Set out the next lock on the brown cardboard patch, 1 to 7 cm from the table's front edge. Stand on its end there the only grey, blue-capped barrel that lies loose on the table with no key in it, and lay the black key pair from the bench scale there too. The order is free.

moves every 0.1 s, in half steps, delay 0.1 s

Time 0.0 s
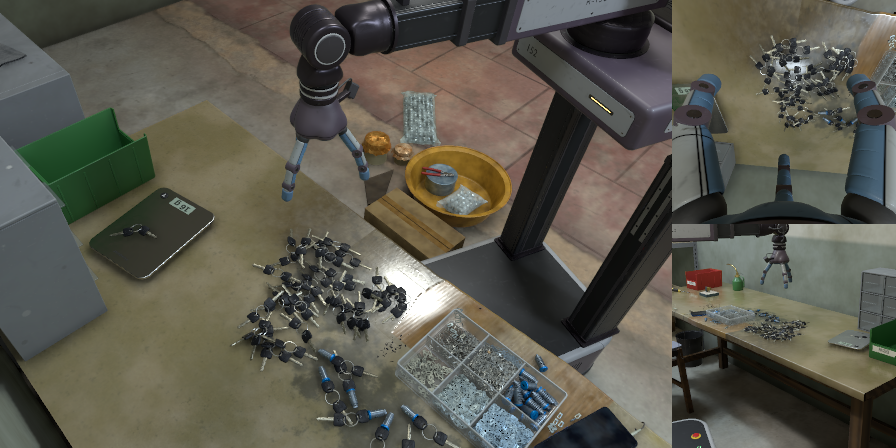C546 R497657435500600500540500408142t500418647i571541647m429541647e520596445

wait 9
R498500501
R490500503498508501500t500506500i495497500m505497500
R479500504499516503500t500512500i490494500m510494500
R465500506498530505500i490494500m510494500
R453500508496540506500t500509499i491495499m509495499
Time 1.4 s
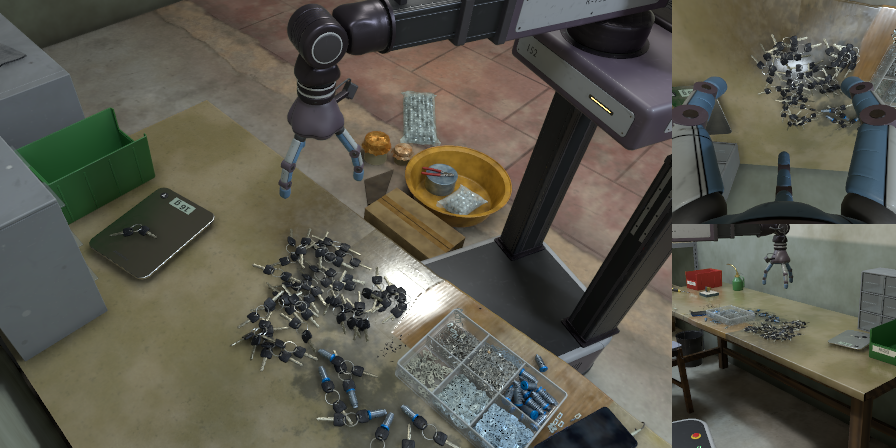C546 R495657435499600500535500406131t500427647i564537647m436537647e519596446

R445500512495546507500t500506500i491495500m509495500
R443500511495548507500t500505500i490495500m510495500
R443498511495550507500t500506500i490494500m510494500
R441498512495550507500t500507500i490494500m510494500
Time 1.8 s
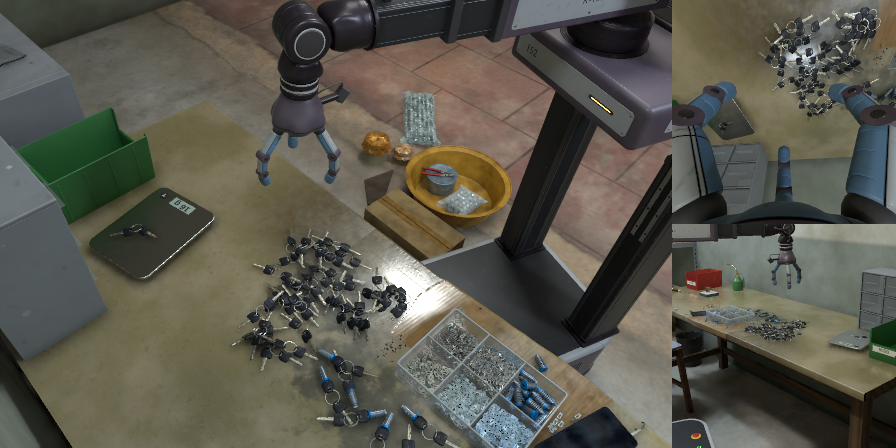C546 R486657437495600498510498401109t500435647i553531647m447531647e513596448

R441498512495550507500t500508500i490494500m510494500
R441498512493550508500t500508500i490494500m510494500
R440498510492548506500t500508500i490494496m510494496
R439498512492548506500t500508500i490494492m510494492
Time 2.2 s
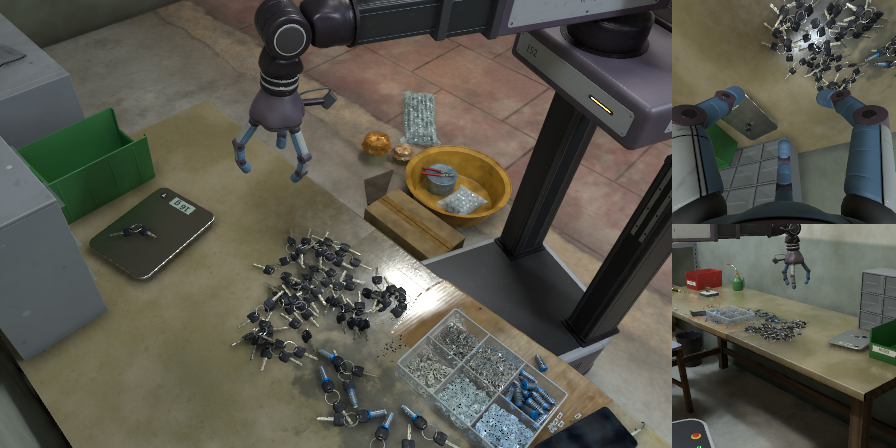C546 R477657439490599496482495402084t500444647i541524647m459524647e507596449

R439498512492548506500t500509500i490494488m510494488
R440498510492550506500t500509498i490494489m510494489
R440496510490550507500t500512493i490494493m510494493
R439496512490550507500t500512489i496498497m503498497
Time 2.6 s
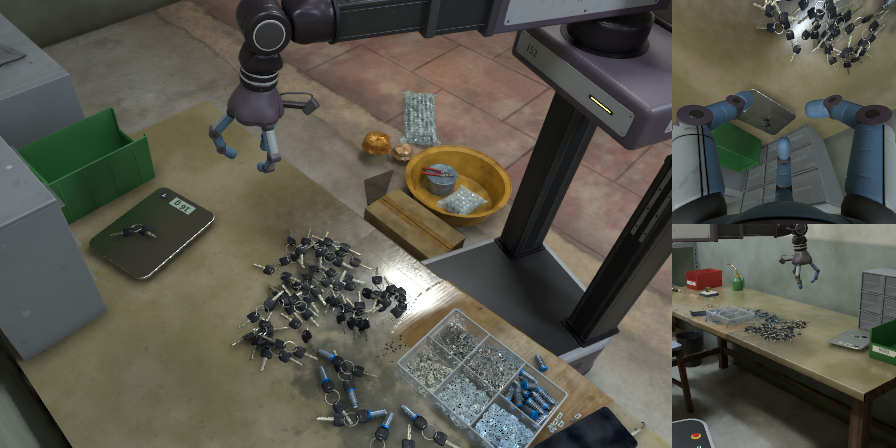C546 R467656441486599495456489411057t500455646i528516634m472516634e500596451

R439496512490548507500t500512488i497499499m503499499
R439496512489548505500t500511492i498499500m502499500
R440496510487548506500t500508496i498499500
R438496511487548506500t500502503i493496497m507496497
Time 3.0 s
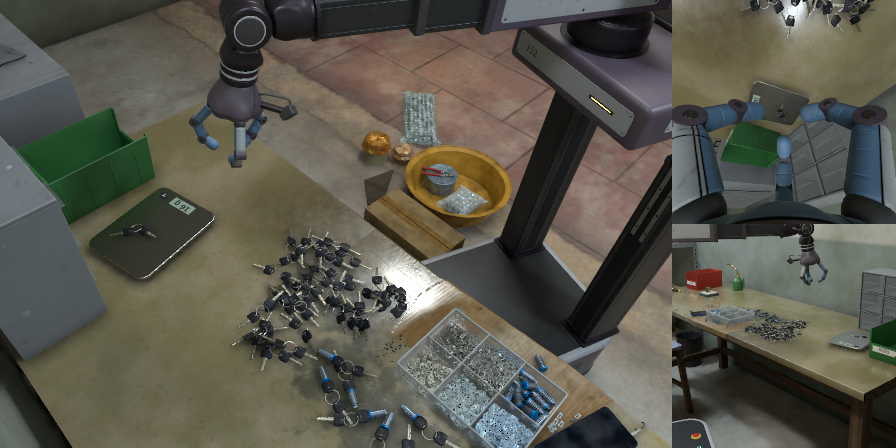C546 R457656442481598494434483427040t500470633i524514633m476514633e493596453

R439496512487548506500t500494503i499499500m501499500
R438496511487548506500t500499499
R438496511487548506500t500504497
R438494511486548507500
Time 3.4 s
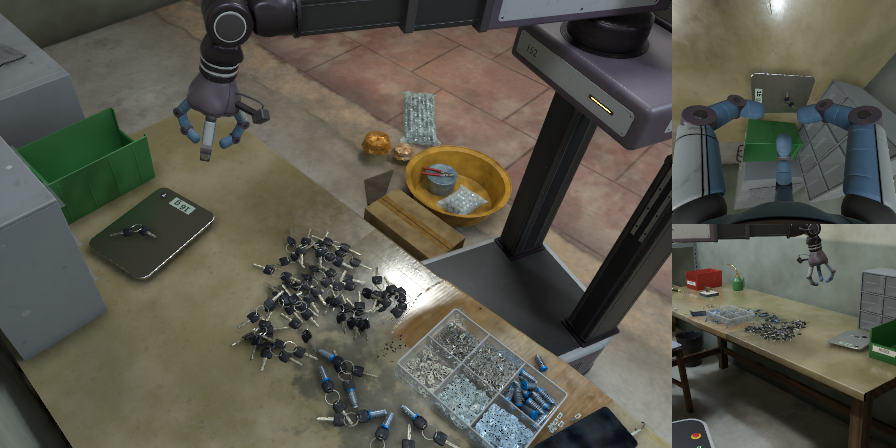C546 R446655444476597493418476449037t500469634i521512632m478512632e486596455

R439494512486548507500
R439494512485548505500
R439494512485548505500
R438494511483548506500
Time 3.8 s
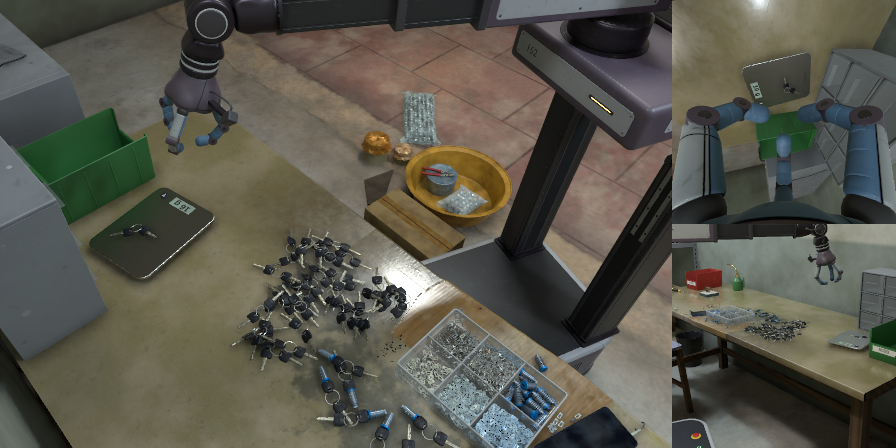C546 R436654446471595493408470475035t500474633i522513633m478513633e480596457

R438494511483546506500
R438494511483546506500
R436494512482546504500
R436492512482546504500
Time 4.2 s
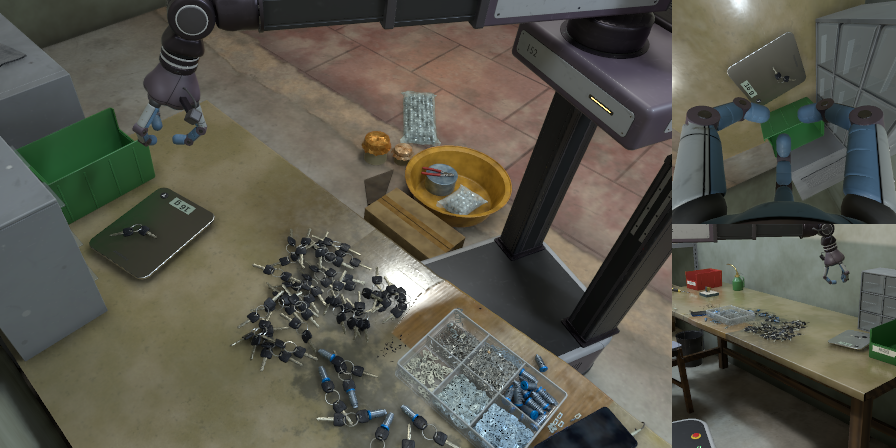C546 R426653448465594492406466503035t500474633i522513633m478513633e473596458

R436492512480546505500
R438492511481546507500
R447494511483538506500
R459496507487530504500
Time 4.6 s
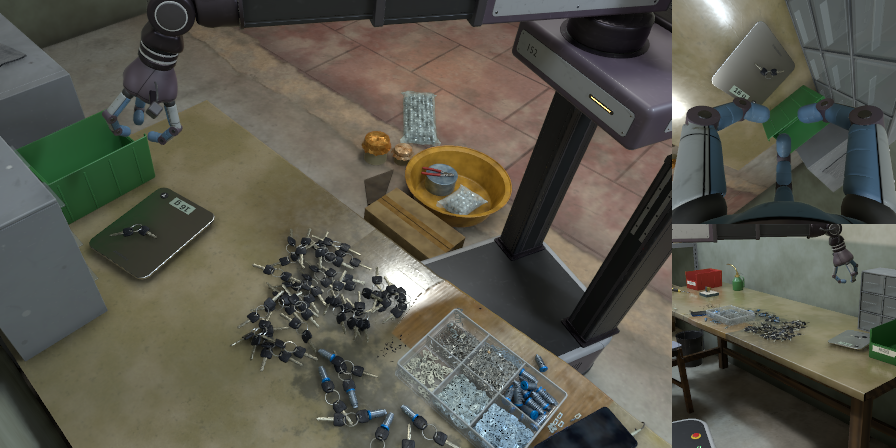C546 R416652450461592492412465531035t500474633i522513633m478513633e465595460

R476496505492518502500
hold
R496498502498504501500
hold
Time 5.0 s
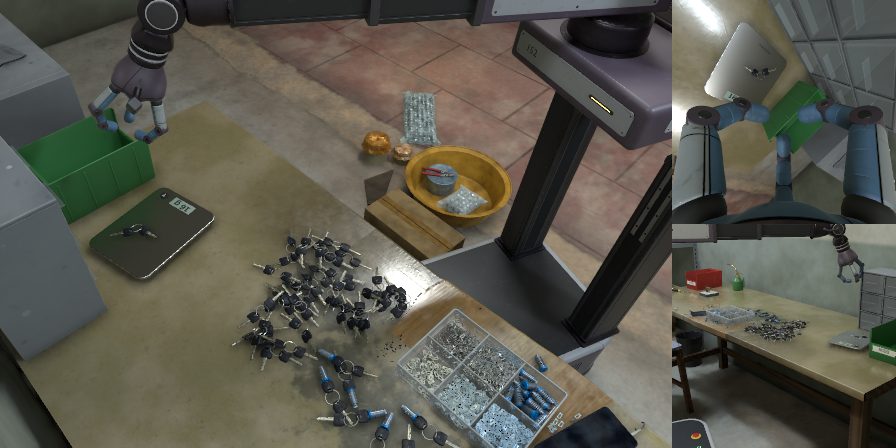C546 R412651451459591492416466542035t500474633i522513633m478513633e461596461

hold
hold
R500504500
R500510500e500510500
R500522500e500522500
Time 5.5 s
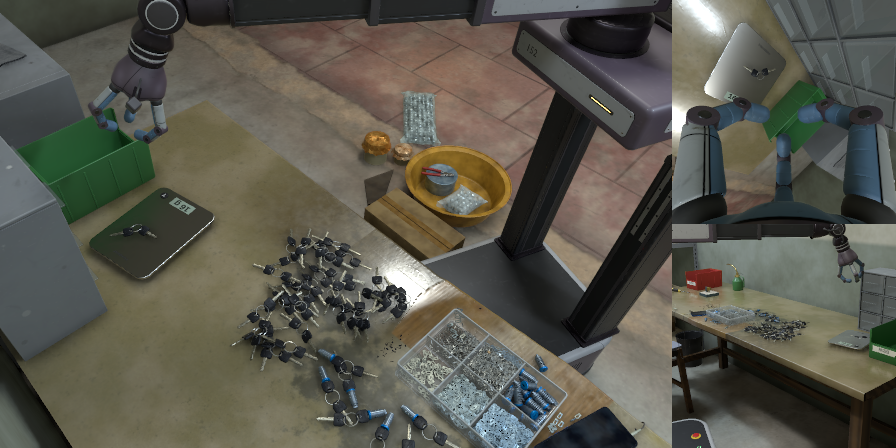C546 R411651451459591492416465542035t500474633i522513633m478513633e461596461

R500534500e500534500
R500548500e497546499
R500560500e495554498
R500572500e490558498
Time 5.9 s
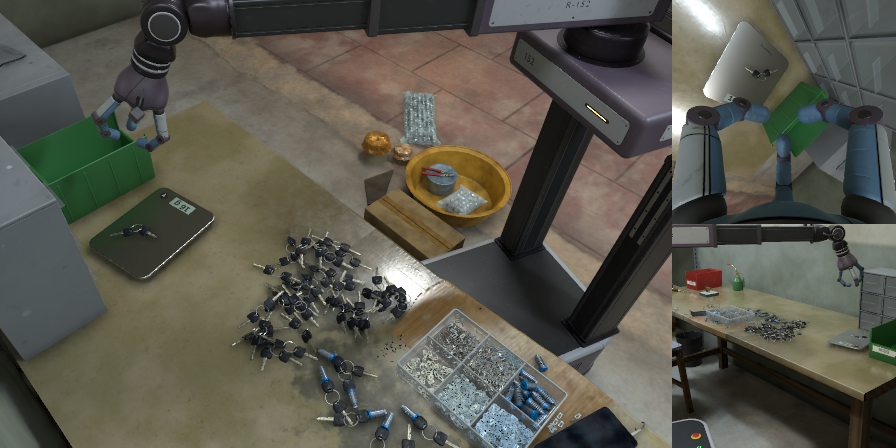C546 R411657451459591492416465542035t500474633i522513633m478513633e462600461

R500574500e490560498
R500570500e495560498
R500570500e497560499
R500570500e497560499
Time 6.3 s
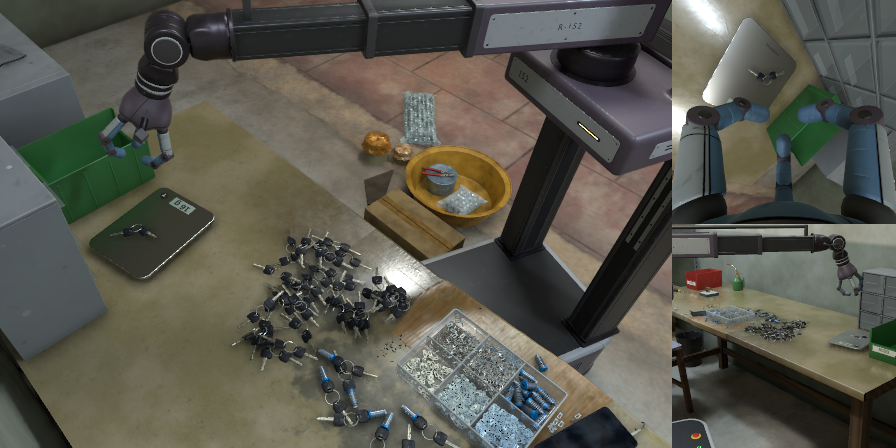C546 R411668451460591492416467542035t500474633i522513633m478513633e461610461

R500568500e497560499
R500572500e497560499
R500570500e497560499
R500568500e497560499
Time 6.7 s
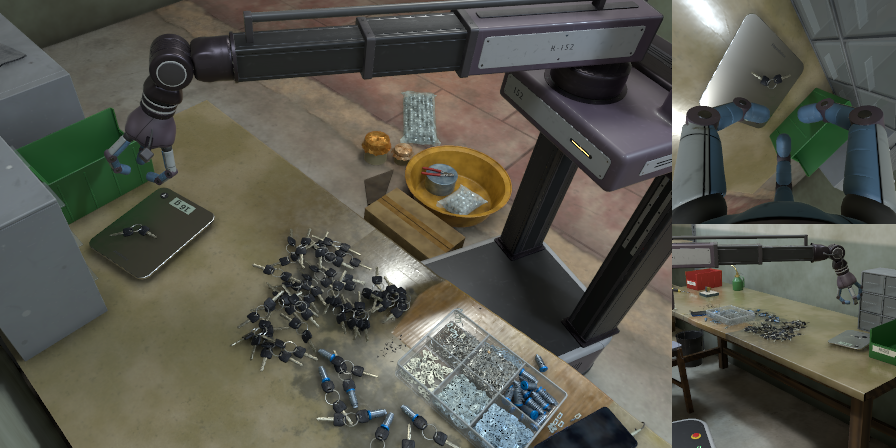C546 R412678451460591492416467542035t500474633i522513633m478513633e461620461

R500570500e497560499
R500570500e497560499
R500570500e497560499
R500570500e497560499
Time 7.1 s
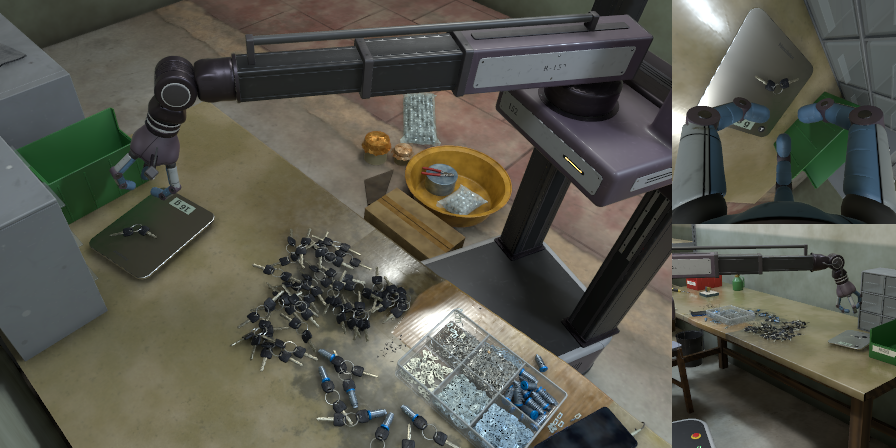C546 R412686451460591492416467542035t500474633i522513633m478513633e461630461

R500568500e500560500
R500568500e500560500
R500564500e503560501
R500554500e505558502
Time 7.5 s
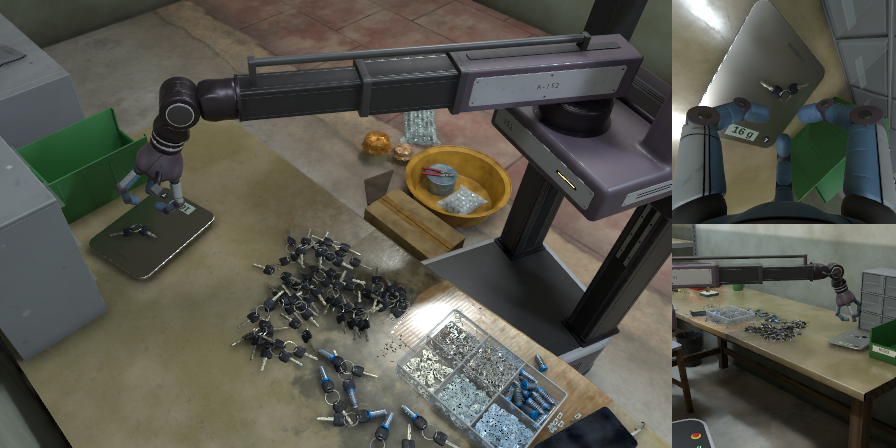C546 R411697451460591492416467542035t500474633i522513633m478513633e461640461

R500542500e505544502
Re503526501
hold
hold
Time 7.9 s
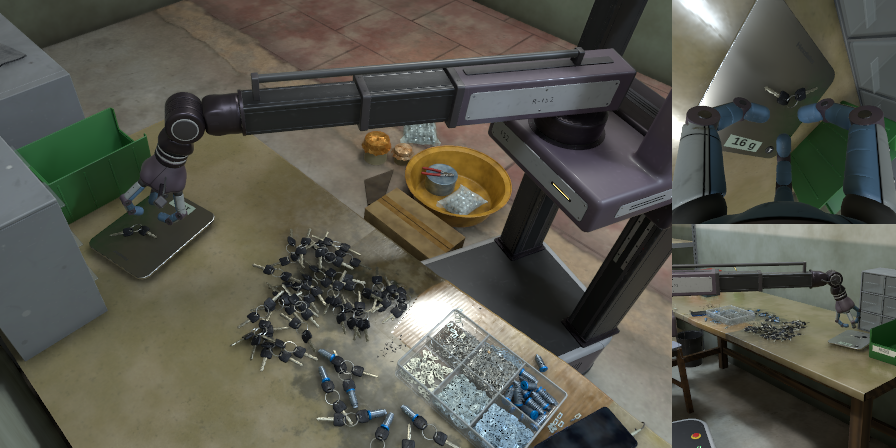C546 R411704451459591492416465542035t500474633i522513633m478513633e461648461

hold
R493510499504494491500
R487518500510488479500
R481522498513484471500
R479522499513482467500
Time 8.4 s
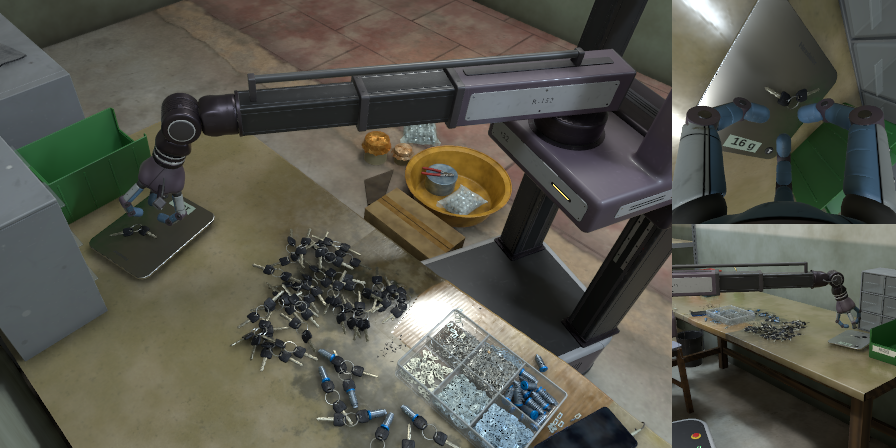C546 R411705451462592493414468539035t500474633i522513633m478513633e459648460

R481518498513482467500
R479516499511480468500
R479512499510480466500
R479508499508480467500
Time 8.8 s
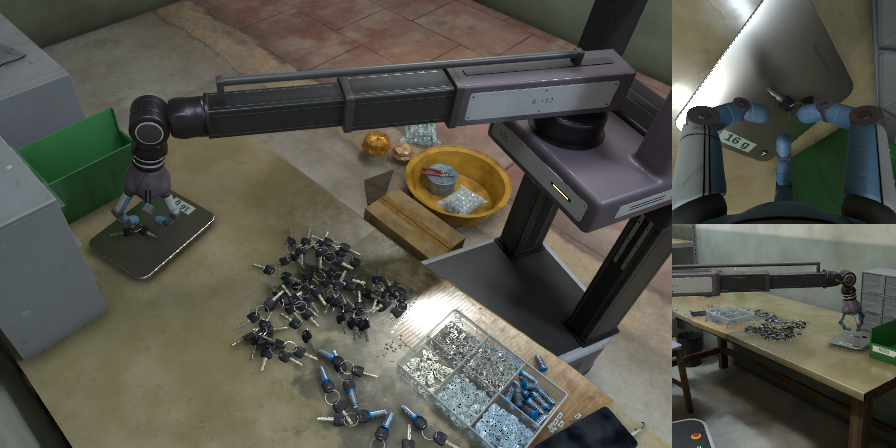C546 R408709451480598496406482528035t500474633i522513633m478512633e445648458

R484506499508484471500
R487502497506488477500
R493500499
R496500500501496493500
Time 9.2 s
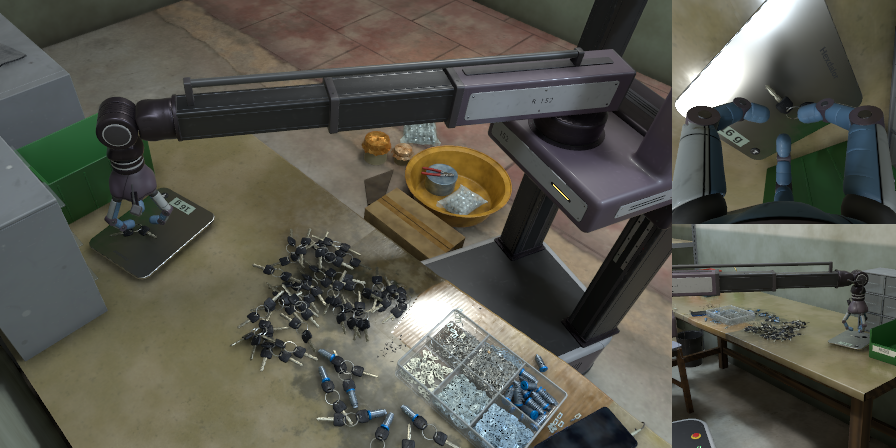C546 R406710451497600499402497518035t500474633i522513633m478512633e432648456

hold
R500500500
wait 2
R500504500
R500518500e500518500
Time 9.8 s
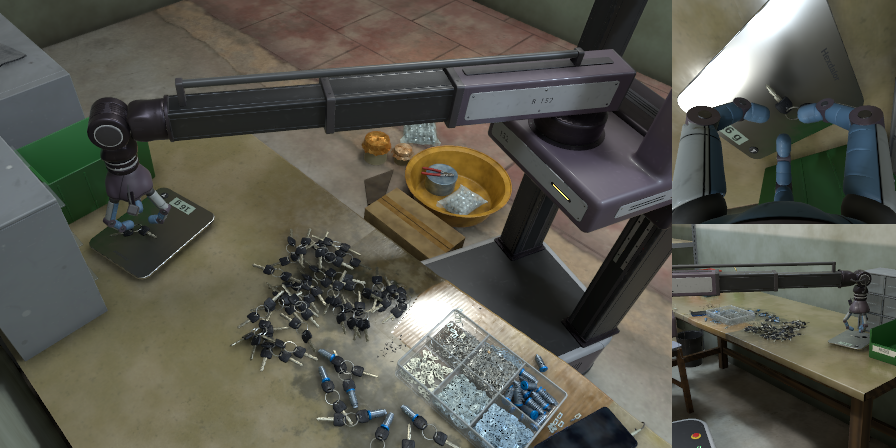C546 R405710451500600500401500517035t500474633i522513633m478512633e430648456

R500534500e500536500
R500548500e500548500
R500550500e499550498
R500538500e499538498
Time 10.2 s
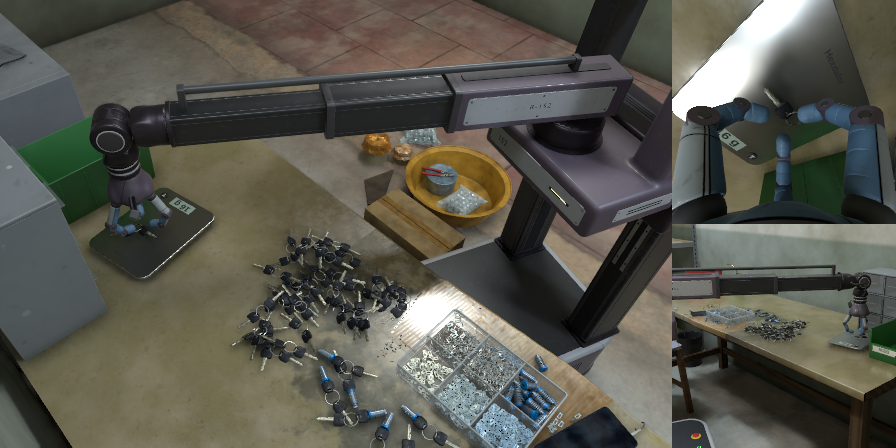C546 R405714451500600500401500517035t500474633i522513633m478512633e430653456

hold
hold
hold
Ri501501500m499501500
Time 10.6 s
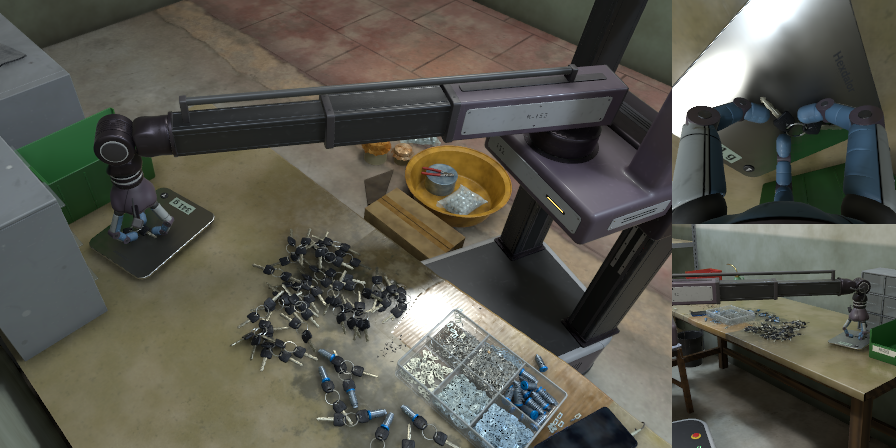C546 R405719451500600500401500517035t500474632i522513632m478513632e430657456

hold
hold
Rt500505500i496498500m504498500
hold
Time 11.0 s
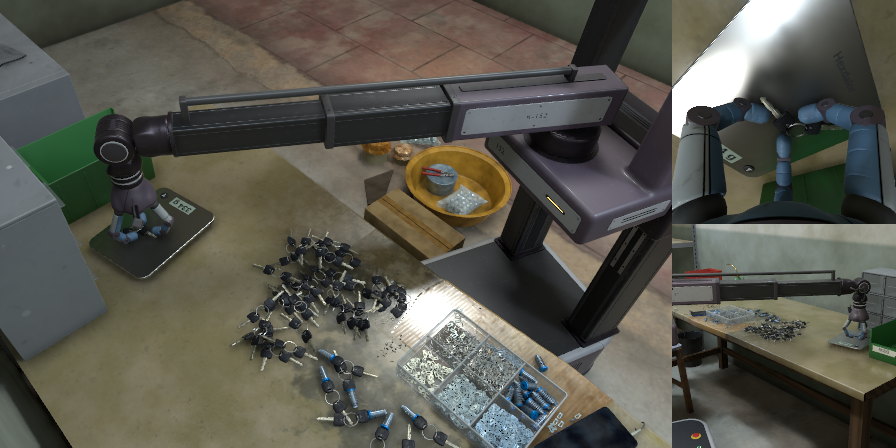C546 R405719451500600500401500517035t500474632i522513632m478513632e430657456

hold
Rt500503501i496498501m504498501
Ri496498501m504498501
Rt500503500i496498500
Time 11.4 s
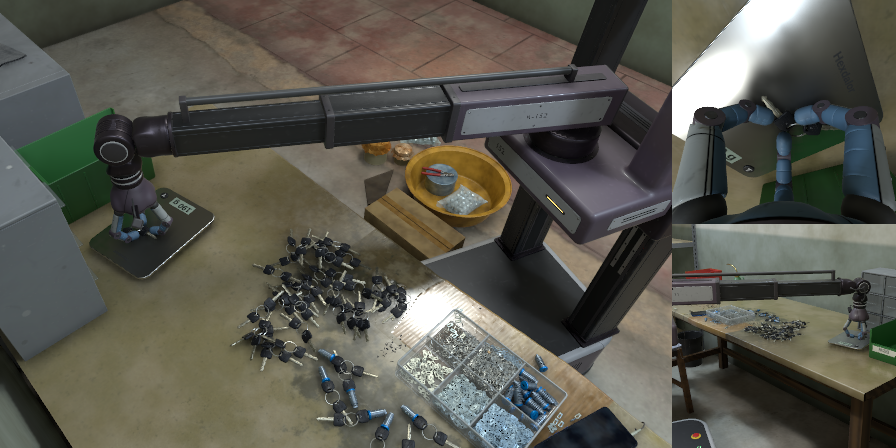C546 R405719451500600500401500517026t500480632i518511632m482511632e430657456

Rt500503500i501500500m504497500
Rt500499500i501500500m505497500
hold
Rm505498500
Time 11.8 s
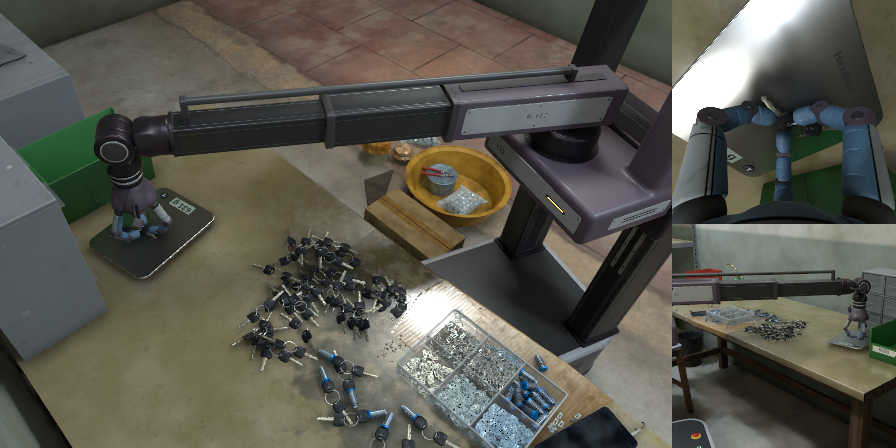C546 R406719451500600500401500517021t500482633i517510633m485508633e430657456

Rm505498500
hold
Rm505498500
Rm503499500
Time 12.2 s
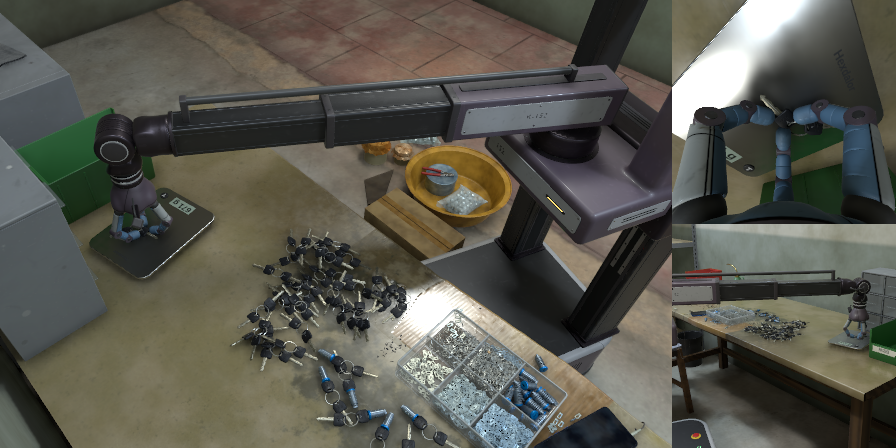C546 R405719451500600500401500517020t500480633i518510633m488506633e430657456

Rt500502499i497499498m503499498
Rt500504498i494498497m505498496
hold
hold
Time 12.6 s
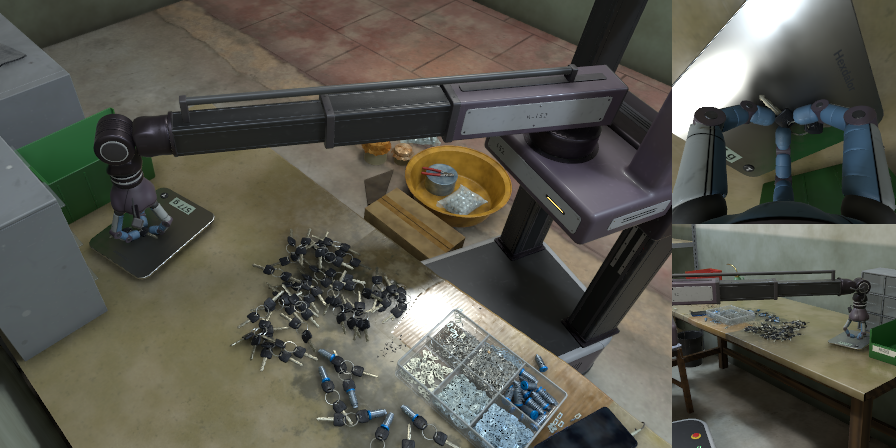C546 R405719451500600500401500517018t500481632i518510632m489505632e430657456

hold
hold
R500498500
R500490500e499490498
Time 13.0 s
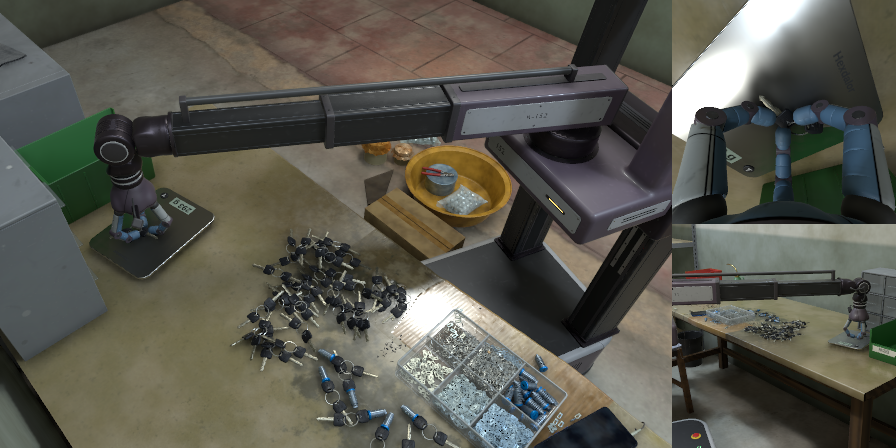C546 R405719451500600500401500517018t500482632i518510632m489505632e430657456

R500474500e499474498
R500454500e499458498
R500438500e499446498
R500428500e499440498
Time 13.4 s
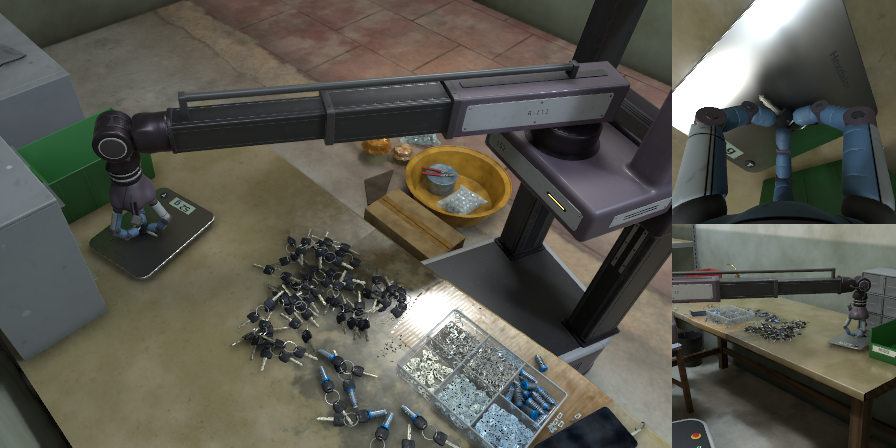C546 R405716451500600500401500517017t500482632i517510632m490505631e430654456

R500426500e499440498
R500432500e499440498
R500444500e500446500
Ri495497497m504499499
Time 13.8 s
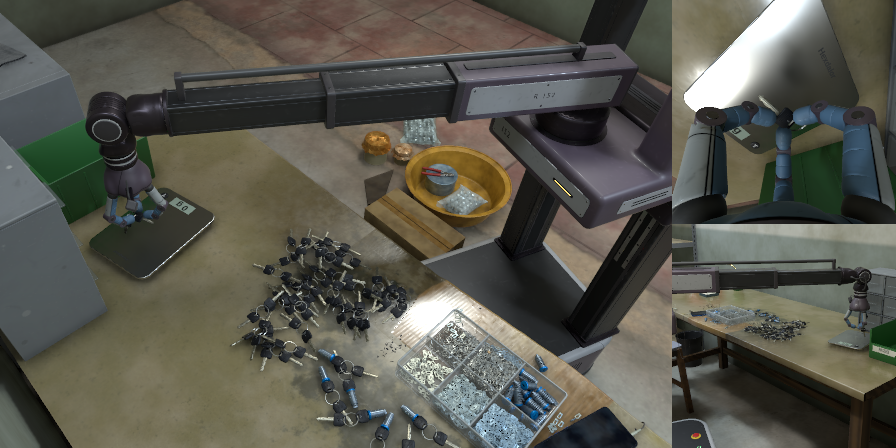C546 R405706451500600500401500517017t500482632i517510632m490505631e430644456

hold
hold
hold
hold
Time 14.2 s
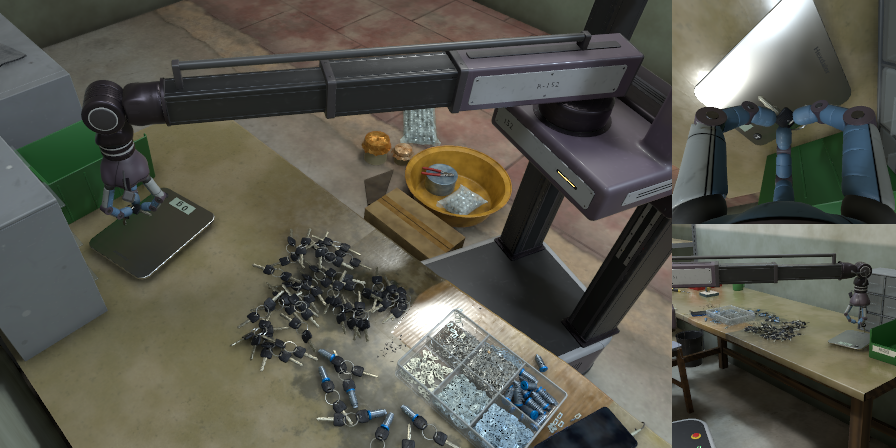C546 R405701451500600500401500517017t500482632i518509632m490506632e430640456

hold
R513500498498504505500
R529500495496508513500
R555496490490514525500
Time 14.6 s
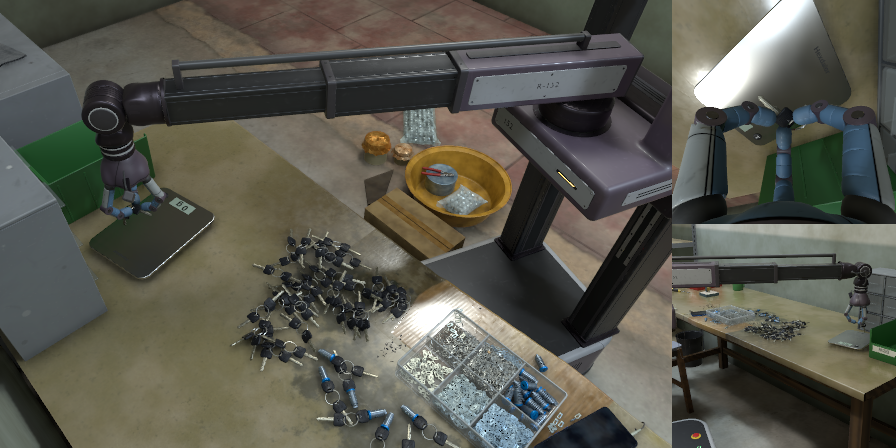C546 R406701451499600500401500517017t500482632i518509632m490506632e430640456

R579492488485518532500
R598488485482524536500
R612484482479526535500
R623482479477530530500
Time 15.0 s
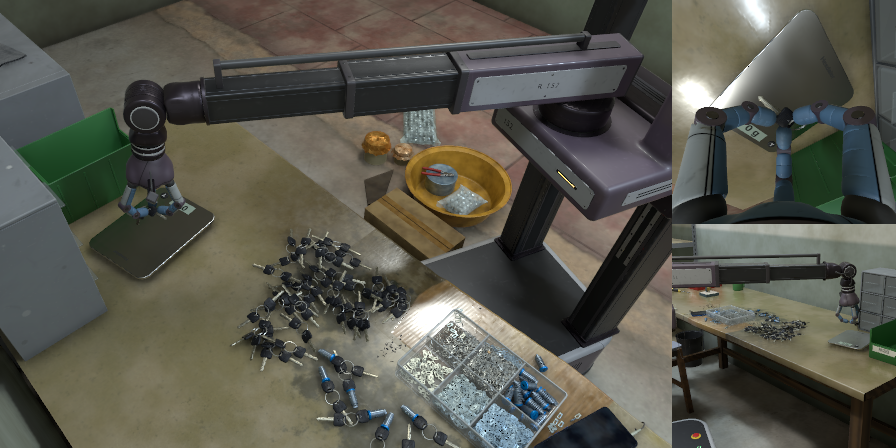C546 R414701449486599495404488525017t500482632i518509632m490506632e450640458

R631478477474532524500
R636480477473532518500
R639482478472532512500
R640486477471532505500
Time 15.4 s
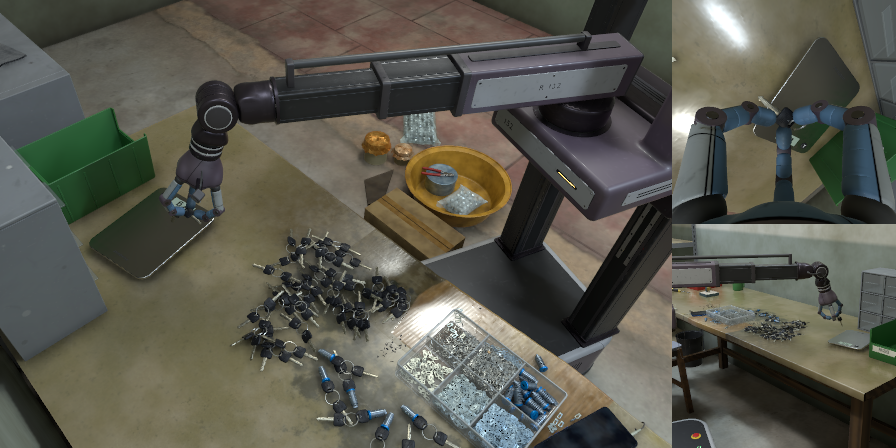C546 R436697445467593485414477545017t500482632i518509632m490506632e481640460

R642490476473530500500
R641494474474530493500
R640498475476528487500
R640502475478528482500
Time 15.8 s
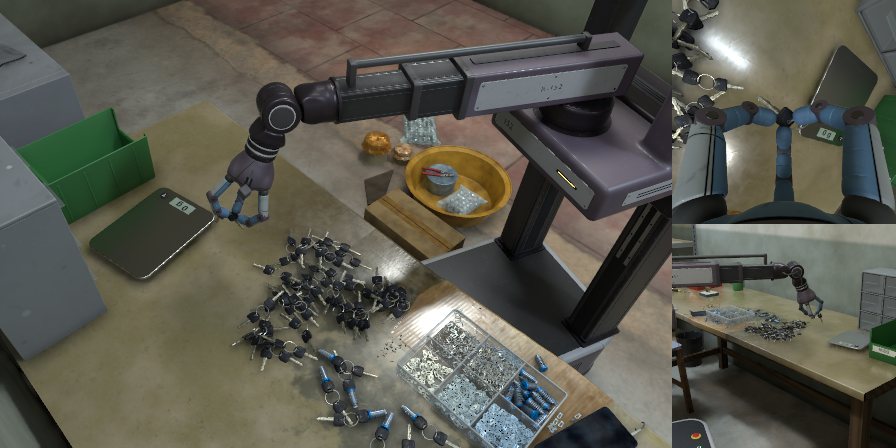C546 R459695440462590478424484563017t500482632i518509632m490506632e506640461

R640506475482526478500
R640508475484524472500
R639510473486524467500
R637512474488522463500
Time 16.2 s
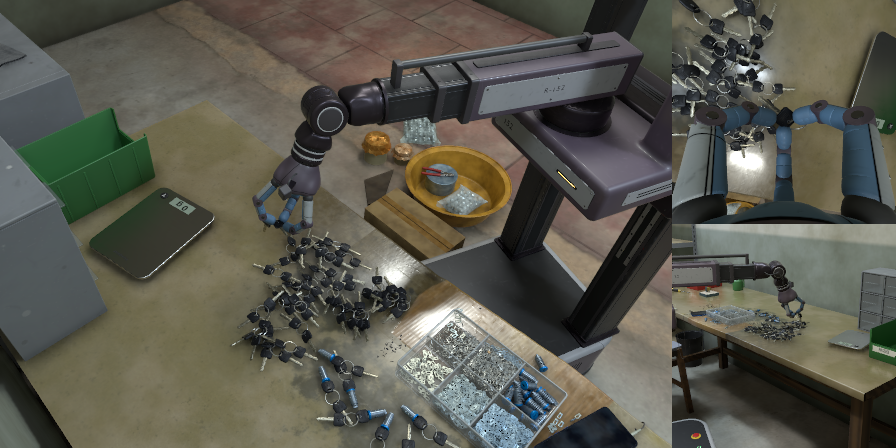C546 R482696436469591473433499575017t500482632i518509632m490506632e525640461

R637512474491522460500
R637512474495520458500
R635510475498518456500
R632508474502516454500
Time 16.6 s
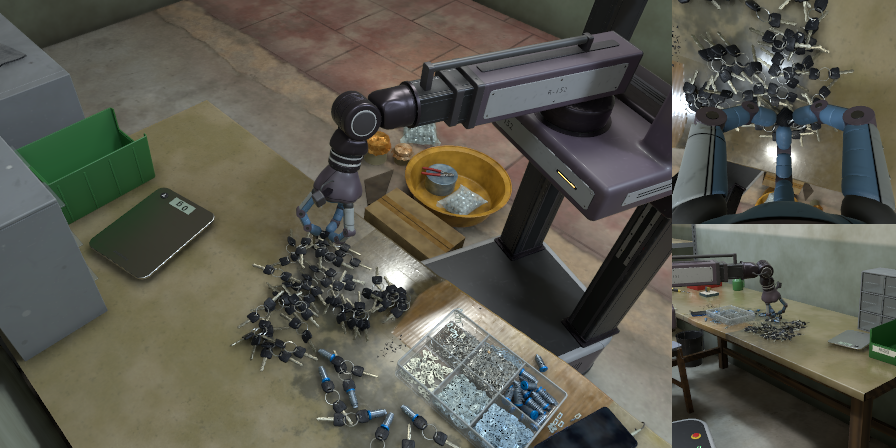C546 R505698431484594470445517582017t500482632i518509632m490506632e538640459

R627504477505514453500
R624500476508512453500
R620496476513508453500i494498496m503498497
R617492475517506454500
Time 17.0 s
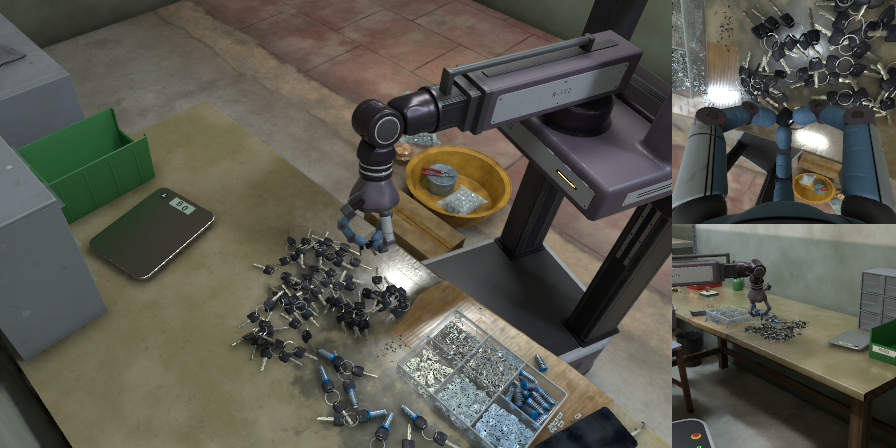C546 R527699427506596472459528587017t500482632i518509632m490506632e545640455

R614488477519504453500
R609484477522502455500
R606478479523498457500
R589478480522496464500
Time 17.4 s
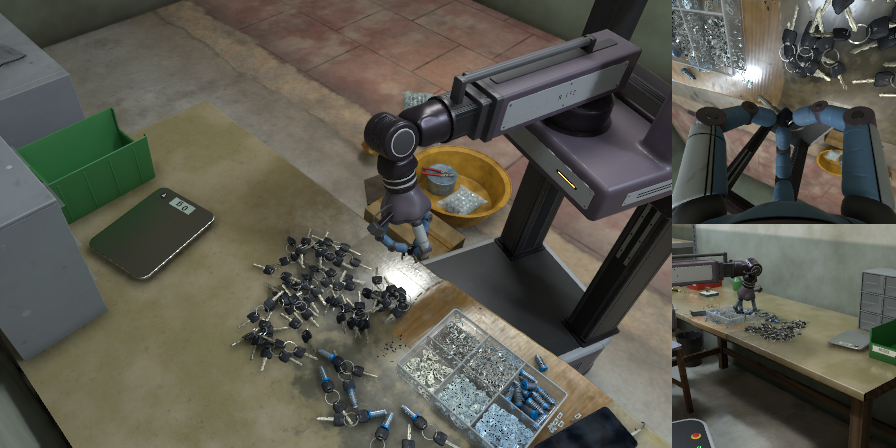C546 R544698424527594480468529590017t500482632i517510632m490505632e549640448

R569480486518496473500
R542486490512498483500
hold
R506498499
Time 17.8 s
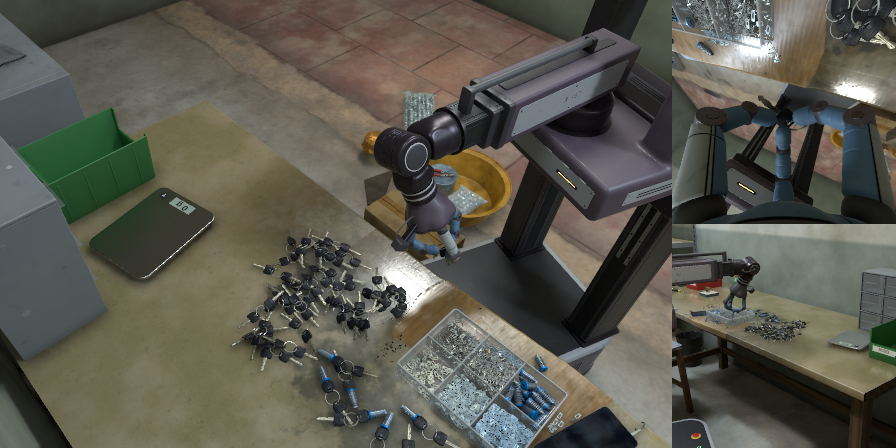C546 R559694421545589491471524593017t500482632i517510632m489505632e552640440

hold
hold
hold
R500504500
R500518500e500518500
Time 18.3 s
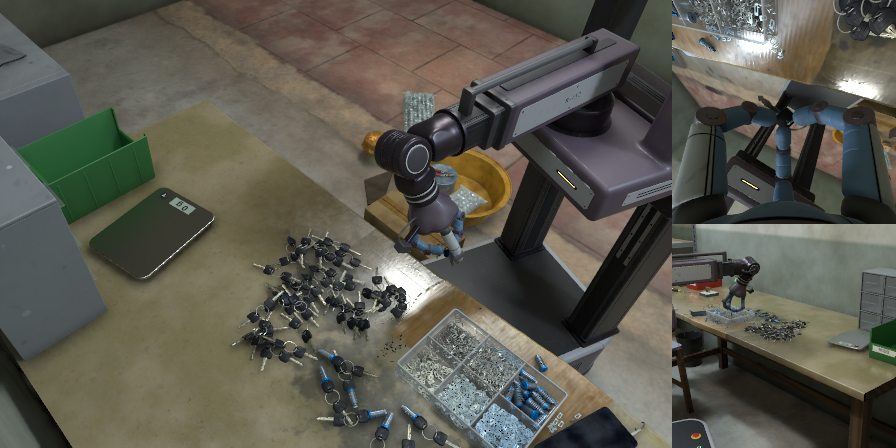C546 R560694421547588493472523593017t500482632i517510632m489505632e552640440

R500536500e500536500
R500554500e502550499
R500566500e504558500
R500568500e504560500
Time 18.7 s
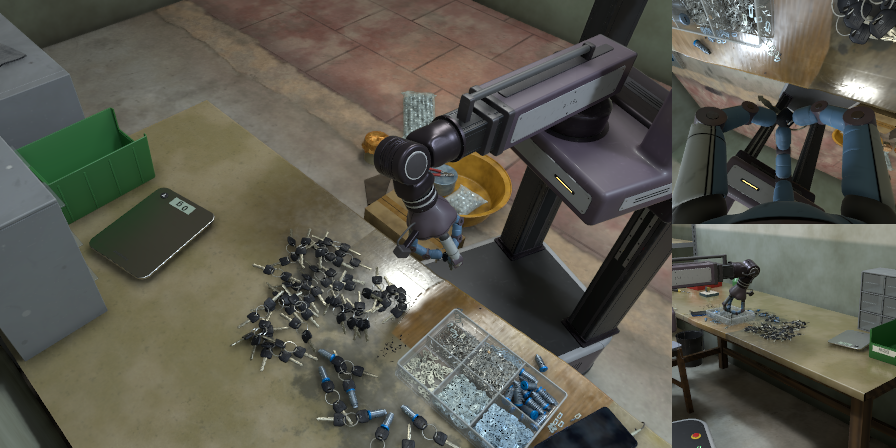C546 R560698421547588493472523593017t500482632i517510632m489505632e552644440

R500560500e497560499
R500544500e496546500
hold
hold
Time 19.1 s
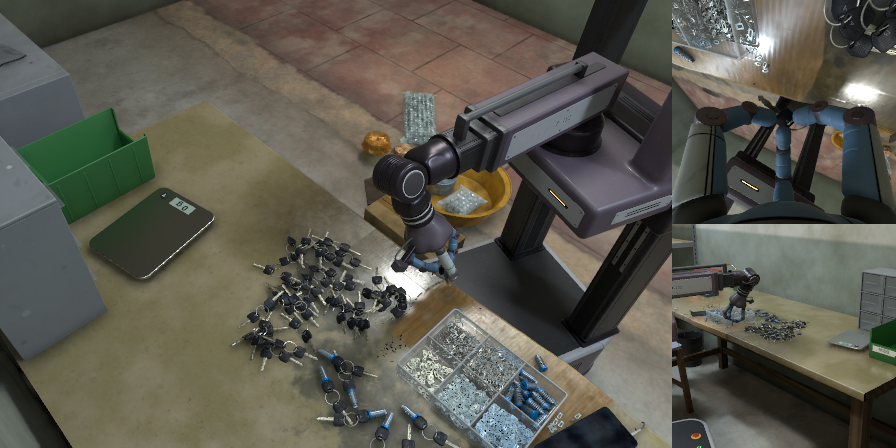C546 R560708421547588493472523593017t500482632i517510632m489505632e552654440

hold
hold
R505500493
R513502482501498502500
R525506470503498505500
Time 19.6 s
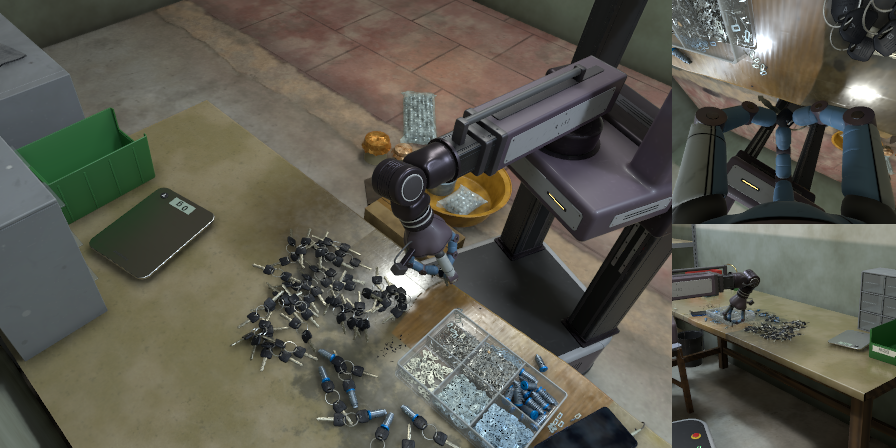C546 R561709420547588493472523593017t500482632i517510632m489505632e552655440

R534510461504496512500
R539516458507492519500i495497497m504499499
R543520456508490525500
R545522460511488530500
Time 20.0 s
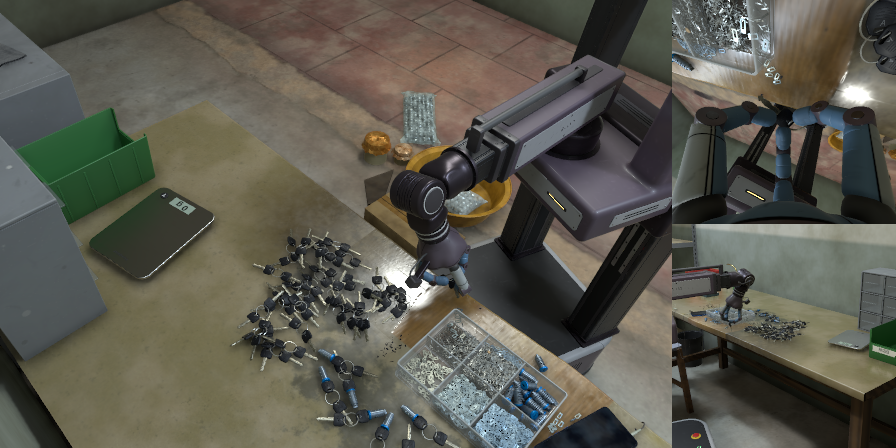C546 R565711415543590496468519593017t500482632i517510632m489505632e558655434

R545522464512486537500
R543520470512484538500
R539516476512484538500
R533510481510488533500
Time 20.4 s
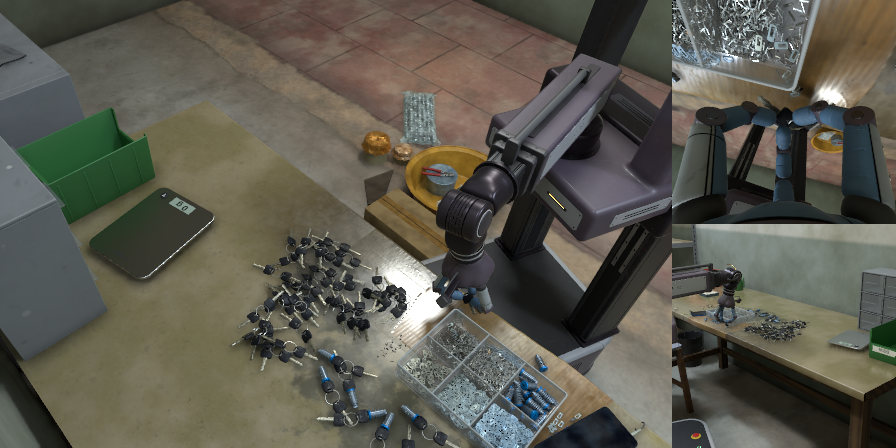C546 R573715409522597506458504590017t500482632i517509632m490505633e572655426

R525506487507490528500
R514502493
hold
hold
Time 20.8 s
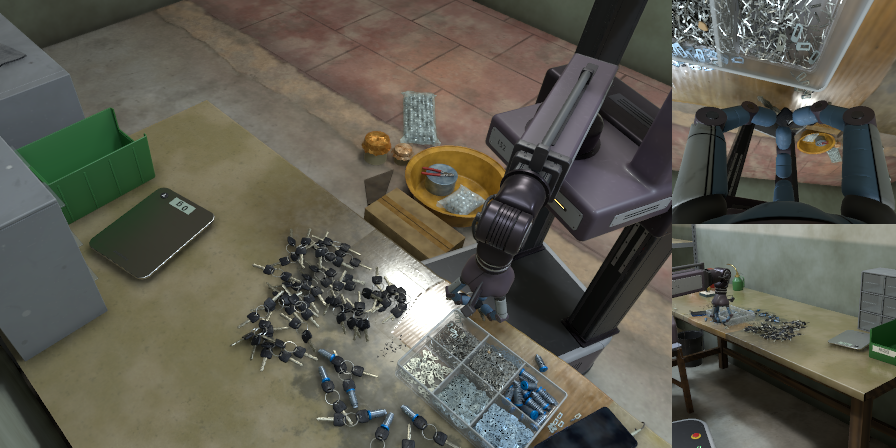C546 R576716407508599511453494588017t500482632i517509632m490505633e584655422

hold
R500502500
R500510500e501510497
R500524500e501524497
R500534500e501534497
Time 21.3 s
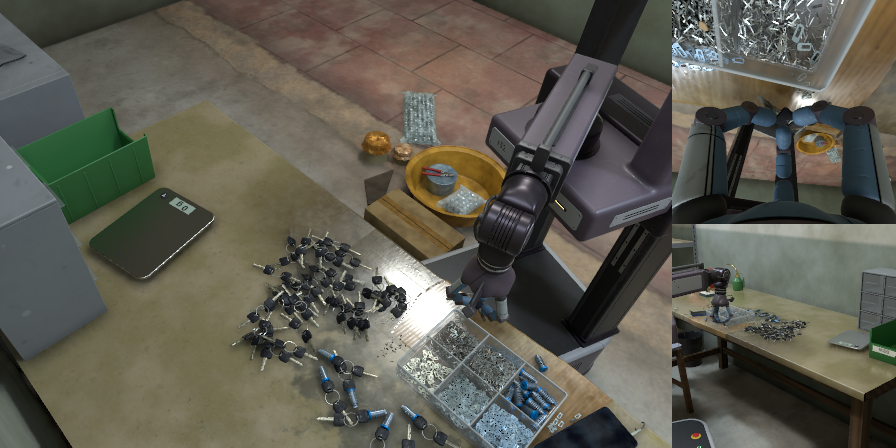C546 R576716407507599511453494588017t500482632i517509632m490505633e585655421

R500534500e501534497
R500522500t500502500m504499497e501524497
hold
hold
